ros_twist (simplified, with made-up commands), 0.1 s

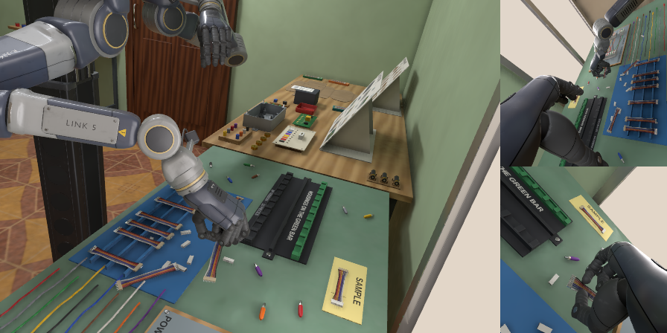R 381 -362 64, 0 1 -100, 100 -1 0, 3, tips 18 33 107, 18 59 108, 6 45 63, -10 43 56, -22 42 51. L 252 38 319, 9 -24 -97, -33 91 -26, 96, tips 15 12 123, 21 -106 124, 4 -106 125, -13 -107 122, -28 -104 102. Base. Camera 437 -889 490, -4 90 -44, 99 10 12

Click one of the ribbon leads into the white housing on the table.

right_twist: {linear: {x: 0.020, y: -0.032, z: -0.088}, angular: {x: 0.03, y: 0.02, z: -0.66}}
right_gripper: {position: 0.001}
right_thumb: {thumb_x: 0.000, thumb_y: 0.010, thumb_z: -0.005}
right_index: {index_x: 0.000, index_y: 0.000, index_z: 0.000}
right_middle: {middle_x: 0.000, middle_y: 0.000, middle_z: 0.000}
right_ring: {ring_x: 0.000, ring_y: 0.000, ring_z: 0.000}
right_little: {little_x: 0.000, little_y: 0.000, little_z: 0.000}
left_twist: {linear: {x: 0.000, y: 0.000, z: 0.000}, angular: {x: 0.00, y: 0.00, z: 0.00}}
left_gripper: {position: 0.096}
left_thumb: {thumb_x: 0.000, thumb_y: 0.000, thumb_z: 0.000}
left_index: {index_x: 0.000, index_y: 0.000, index_z: 0.000}
left_middle: {middle_x: 0.000, middle_y: 0.000, middle_z: 0.000}
left_ring: {ring_x: 0.000, ring_y: 0.000, ring_z: 0.000}
left_little: {little_x: 0.000, little_y: 0.000, little_z: 0.000}
cmd_vel: {linear: {x: 0.000, y: 0.000}, angular: {z: 0.00}}
